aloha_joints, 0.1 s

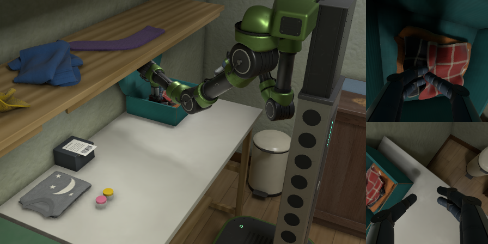R joints 46 -9 136 54 -97 107, 411 -385 128, 40 -7 -91, -69 -68 -25, 40, tips 0 -29 145, 12 28 147, -12 28 147. L joints -25 40 59 49 -74 114, 645 -166 75, 1 -26 -97, 4 -97 26, 0, tips 0 4 141, 12 -6 145, -12 -6 145. Torso joints 557. Base. Camera -304 1533 1040, 38 -78 -49, -89 -45 3
[-0.437, 0.703, 1.024, 0.860, -1.283, 1.990, 0.00, 0.000, 0.004, 0.141, 0.012, -0.006, 0.145, -0.012, -0.006, 0.145, 0.801, -0.163, 2.368, 0.950, -1.696, 1.863, 0.31, 0.000, -0.029, 0.145, 0.012, 0.028, 0.147, -0.012, 0.028, 0.147, 0.557, 0.000, 0.000, 0.000]

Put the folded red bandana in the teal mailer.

[-0.433, 0.697, 1.023, 0.863, -1.282, 1.982, 0.00, 0.000, 0.012, 0.144, 0.012, -0.011, 0.146, -0.012, -0.011, 0.146, 0.801, -0.163, 2.368, 0.950, -1.696, 1.863, 0.32, 0.000, -0.028, 0.145, 0.012, 0.028, 0.147, -0.012, 0.027, 0.147, 0.557, 0.000, 0.000, 0.000]
